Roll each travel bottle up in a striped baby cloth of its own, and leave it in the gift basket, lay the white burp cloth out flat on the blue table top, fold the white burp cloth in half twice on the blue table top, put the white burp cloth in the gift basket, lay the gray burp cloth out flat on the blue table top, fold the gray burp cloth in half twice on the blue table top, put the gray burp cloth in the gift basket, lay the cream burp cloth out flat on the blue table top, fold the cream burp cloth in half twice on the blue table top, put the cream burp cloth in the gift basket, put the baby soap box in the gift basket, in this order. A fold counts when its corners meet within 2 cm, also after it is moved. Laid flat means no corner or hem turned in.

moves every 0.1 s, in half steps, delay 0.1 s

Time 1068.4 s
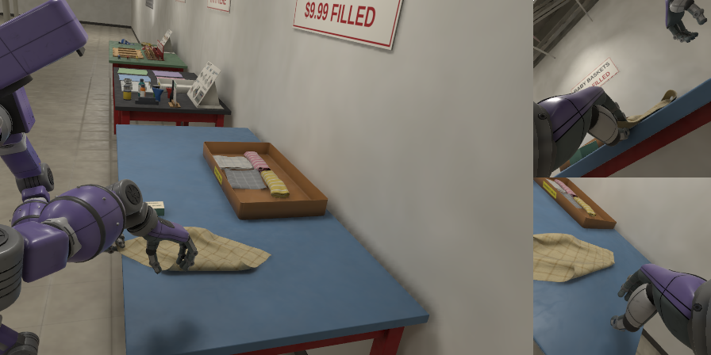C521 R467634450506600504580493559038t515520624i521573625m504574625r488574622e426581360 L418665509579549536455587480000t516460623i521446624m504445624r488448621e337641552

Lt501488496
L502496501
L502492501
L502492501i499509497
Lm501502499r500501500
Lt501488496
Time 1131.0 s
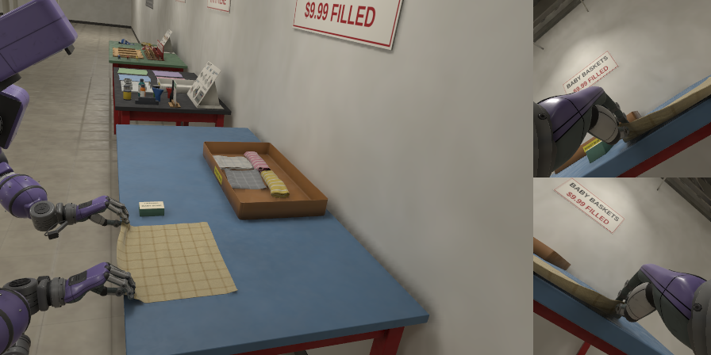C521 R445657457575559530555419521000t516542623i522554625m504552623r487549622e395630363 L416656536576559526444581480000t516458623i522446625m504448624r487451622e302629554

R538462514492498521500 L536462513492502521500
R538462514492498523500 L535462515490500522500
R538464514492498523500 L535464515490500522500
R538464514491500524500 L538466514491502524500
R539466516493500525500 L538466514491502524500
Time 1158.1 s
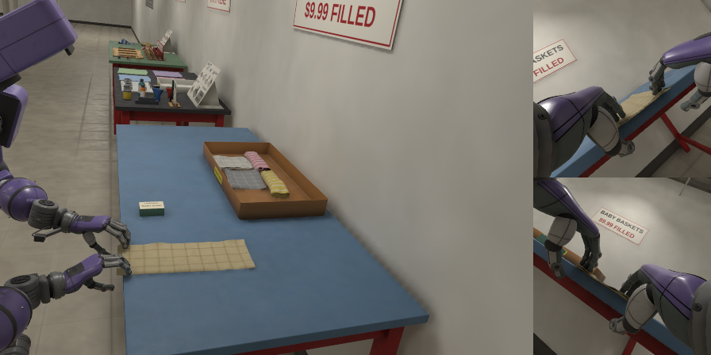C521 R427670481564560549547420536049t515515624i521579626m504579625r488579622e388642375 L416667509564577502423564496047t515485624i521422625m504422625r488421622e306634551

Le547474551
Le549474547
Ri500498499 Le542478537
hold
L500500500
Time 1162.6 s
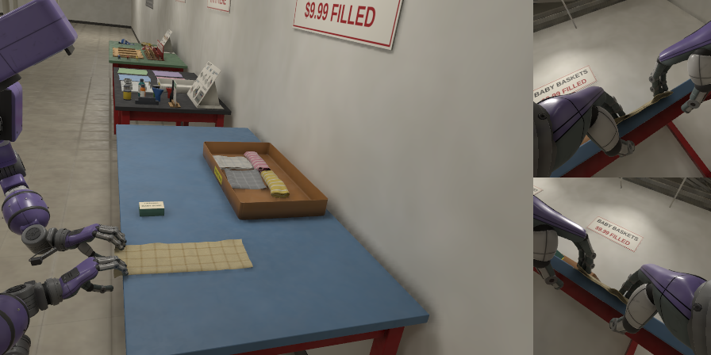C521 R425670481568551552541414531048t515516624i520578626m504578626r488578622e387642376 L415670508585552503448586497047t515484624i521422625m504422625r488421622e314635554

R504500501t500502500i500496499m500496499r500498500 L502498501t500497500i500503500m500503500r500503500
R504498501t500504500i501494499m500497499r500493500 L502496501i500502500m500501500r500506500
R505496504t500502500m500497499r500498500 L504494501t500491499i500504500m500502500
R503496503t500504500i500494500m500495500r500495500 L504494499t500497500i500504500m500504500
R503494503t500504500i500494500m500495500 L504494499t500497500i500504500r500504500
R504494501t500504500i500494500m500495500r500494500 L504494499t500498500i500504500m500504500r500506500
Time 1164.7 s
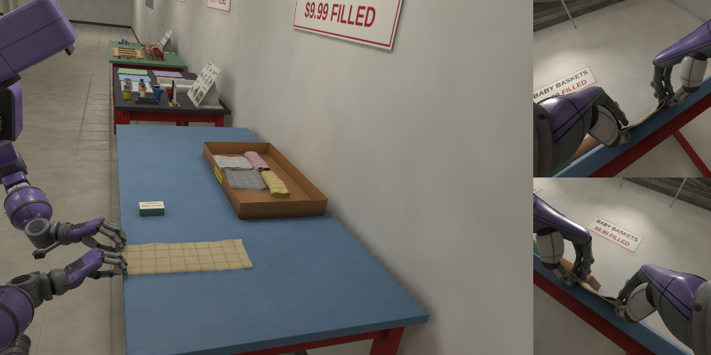C521 R428665483568552552541414532001t515540623i521556624m504556624r488552622e389642376 L418665508585552503448585497010t515467624i521442625m504441625r488442622e314634555

Lt500497500m500503500
Rt502511496m501496499 Lt500499500i500499500m500499500
Rr500499500 Lt501495499i500503499m500501500r500504500
Lt500500501i500500501r500500499
Rt501512496i500491497m500496498 Lt500499500i500501500m500501500r500502499
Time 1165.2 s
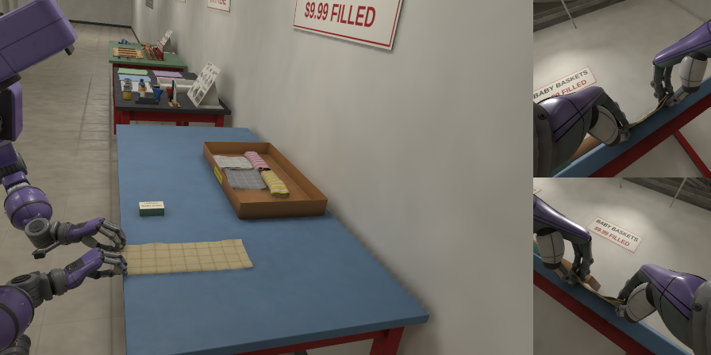C521 R427665483568552552541414532001t515540623i521556624m505556625r488551622e389642376 L418665508585552503448585497003t515462624i521445625m504443625r488446622e314634555

Lt500493498i500505498m500503499r500503500
Lt501485494i499509496m500505498r500504500
Lt501487495i499507497
R498500499m500495498r500499500 Lt501487495i499508497
L498498499
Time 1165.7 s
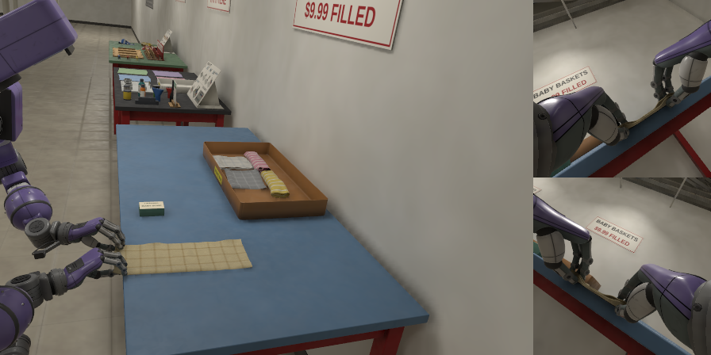C521 R427665482568552552541414532001t516540623i521555625m504556625r488551622e389642376 L418665508585552503448585497000t515460623i520446625m504445625r488449621e314634555

R498496499 L498496499
R500492500t501513495 L500492500
R500490500i499491497 L500490500
hold
Ri499491497
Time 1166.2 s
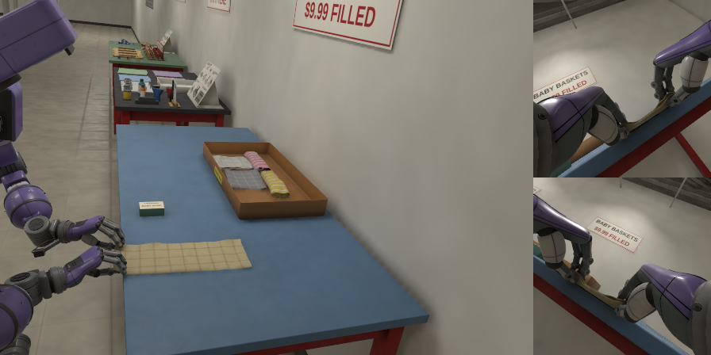C521 R427663482568552552541415532000t515540623i521555625m504556625r488550622e389642376 L418663508585552503448585497000t515460623i520446625m504445624r488449621e314633556

hold
hold
Ri500491497
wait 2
R504494501499500502500i499491496r500499500 L504494501499500502500
R506486502497500503500 L506486502501500504500
R509478503495498509500 L509478505499502508500
R513472505493498512500 L512472507498502512500
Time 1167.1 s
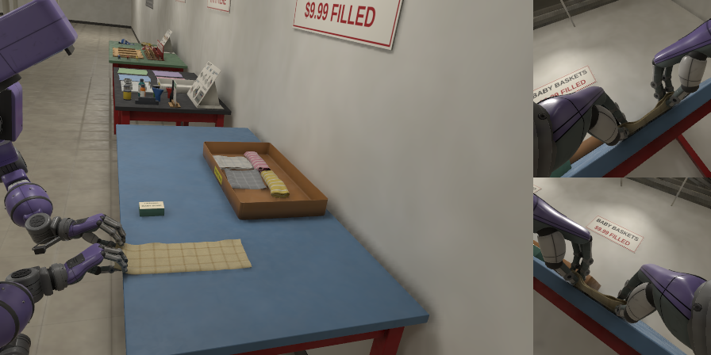C521 R428661483566555551543416534000t515540623i521555625m504556625r488549622e389641375 L419661508584555503445584497000t515460623i520446625m504445624r488449621e314632557

R519464505492496516500 L520464509498502518500
R523462506489496519500e535484498 L524460509496502522500
R527460508488496521500e544482503 L526458510496504524500
R527460508487496523500e549480507 L526458510495504526500
R525462507487496523500 L525462507495504526500
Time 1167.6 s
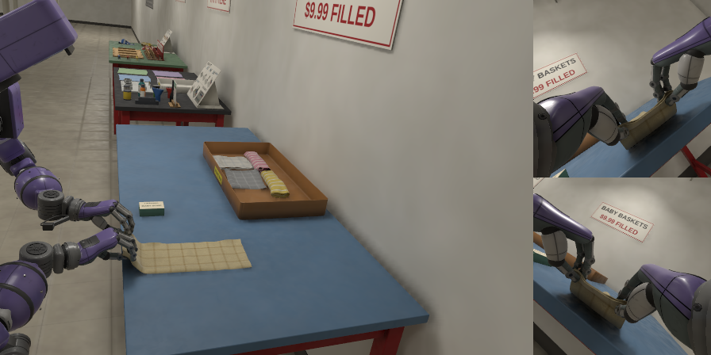C521 R434651485553570548556429543000t515540623i521555625m504556625r488549622e398637375 L425651510571570498430571496000t515460623i520446625m504445624r488449621e320627564

R525462507487498523500 L523462506494504528500
R523462508487498525500 L523462508494506528500
R523462508487496525500 L523464508492506527500
R521464508487496525500 L523464508492504527500
R519464505489498526500 L521466506492504527500
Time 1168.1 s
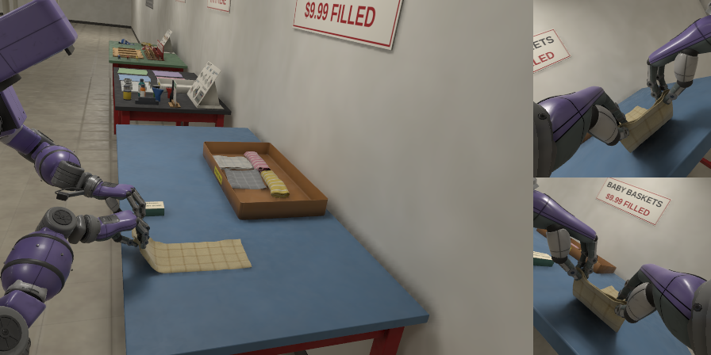C521 R439642486535585540568448552000t515540623i521555625m504556625r488549622e413631380 L430642512552585491415552496000t515460623i520446625m504445624r488449621e333619571

R519464505489498526500e553464524 L519464505493504525500
R519462505489498524500e552460525 L519462507493504525500
R519460507489500524500 L519460507492504527500
R517458506489500526500 L519458505492504527500e555458512
R518458504489500526500 L518458504495504526500
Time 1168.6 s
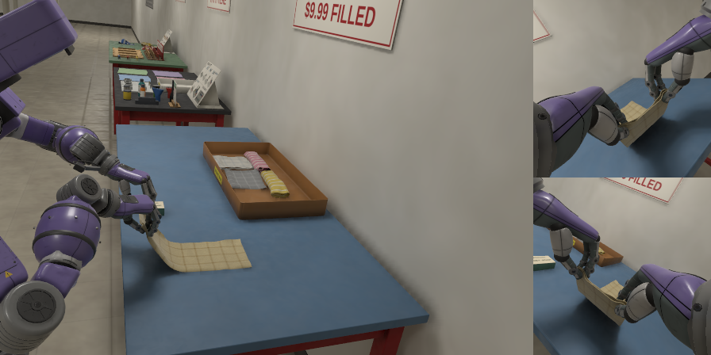C521 R444631488512595530577472557000t515540623i521554625m504555625r488549622e426621388 L435631513528594484404528497000t515459623i520446625m504445624r488449621e346609575

R516458504489500524500 L516458504495502526500
R514458503491500520500 L514460503494502523500
R510466502494498517500 L512466502496502518500
R506474500495500513500 L508474501497502514500
R504482499497500509500 L506482502498500510500
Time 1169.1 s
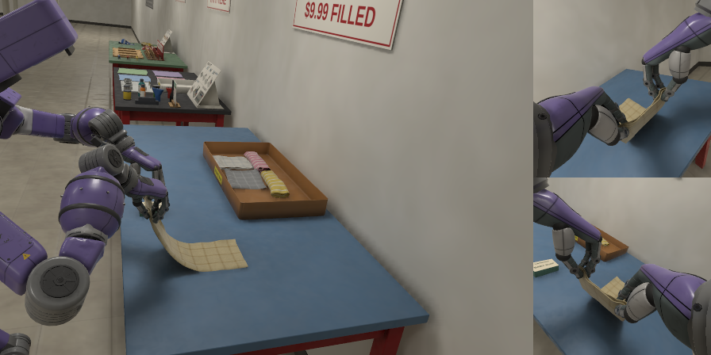C521 R446622488497597523580489559000t515540623i521554625m504555625r488549622e433614395 L437622513511597480401511498000t515459623i520446625m504445624r488449621e357603575

R502490501 L502490501
R502496501
L500500500
hold
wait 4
R501494498497500501500 L500494500499500502500
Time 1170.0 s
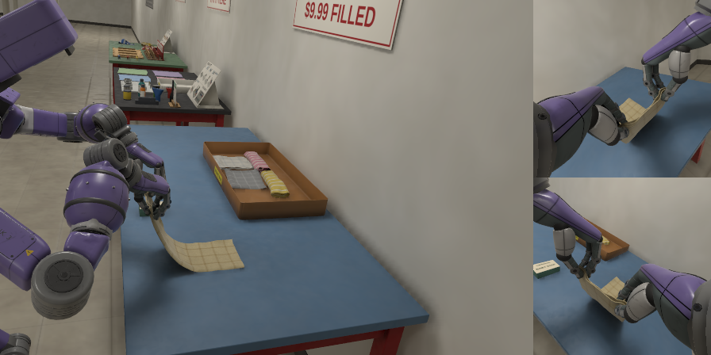C521 R446621488496597523580490559000t515540623i521554625m504555625r488549622e434613396 L438621513511597480401510498000t515459623i520446625m504445624r488449621e359602575

R501488498 L500486500
R503480499497500503500 L502478501499500504500
R503474499496500505500e514476509 L503472499500500506500
R503464499495500507500 L503464499501500509500
R505464498495500509500 L505462498500500511500
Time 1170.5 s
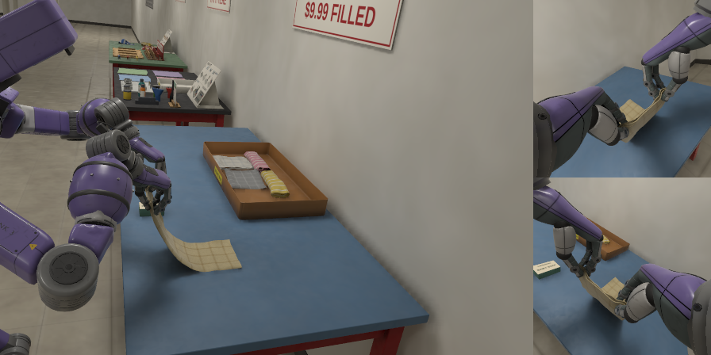C521 R446615488492598520581494559000t515540623i521555625m504555625r488549622e437608398 L438615513506598479400506498000t515459623i520446625m504445624r488449621e363599574

R513474500492498510500 L513474500500500513500
R523490502492498510500 L522490504500498513500
R530504506495498509500 L530506506500498511500
R533516510496500505500 L533514510
R535522510 L532520512501500503500
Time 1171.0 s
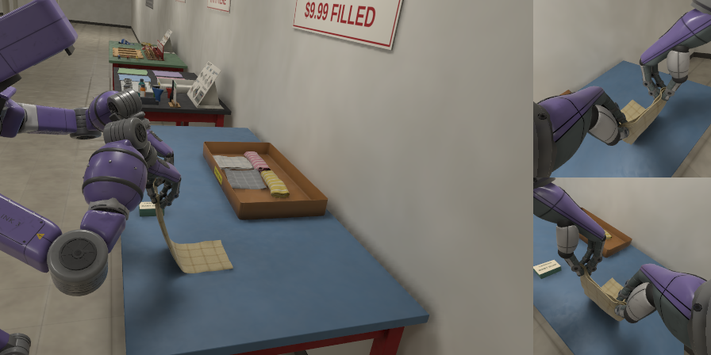C521 R453614489484598514580504560000t515540623i521554625m504555625r488549622e439605402 L444614514497598479400496497000t515459623i520446625m504445624r488449621e370597571

R535522510499500502500 L532524512499500502500
R535524510499500502500 L532524512499500504500
R533526510497500501500 L532526512
R530528511497500503500 L530526511501498503500
R531528509 L530528511501498503500
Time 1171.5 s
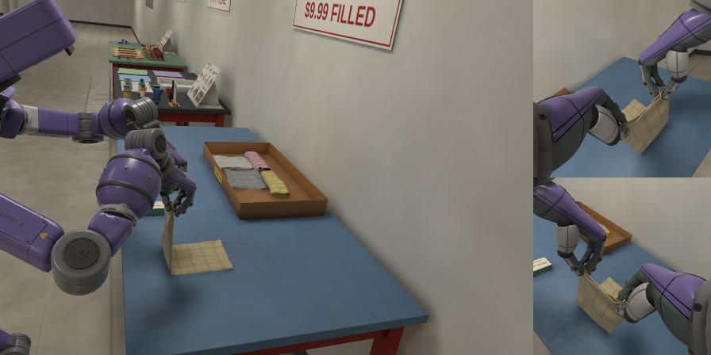C521 R460620492482598512580507560000t515540623i521554625m504555625r488549622e439607405 L452620517494597479400493496000t515459623i520446625m504445624r488449621e374599569

R531530509499500502500 L530528511501500503500
R529530508497498501500 L528530510499500502500
R528532510497498503500 L528532510499500504500
R528532510 L526532511
R527534508499500502500 L524532509501498503500e510502491
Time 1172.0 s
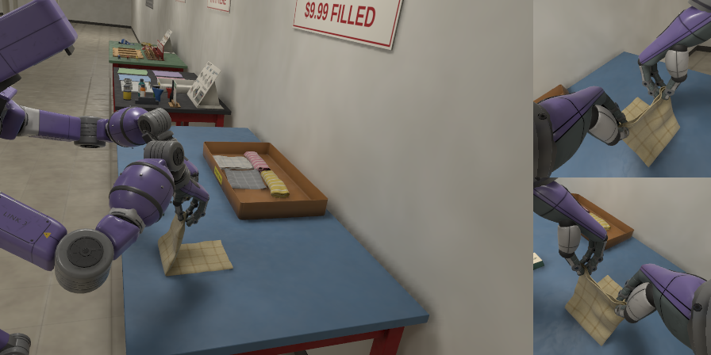C521 R468627494479597510579510561000t515540623i521555625m504555625r488549622e438608408 L459627519491597478401490496000t515459623i520446625m504445624r488449621e377602565

R525534507499500502500 L524532509501498503500
R525534507497500501500 L526530510501500503500
R525536507497500501500 L524534509
R525534507 L522534510499500502500
R523534506499500502500 L522534510
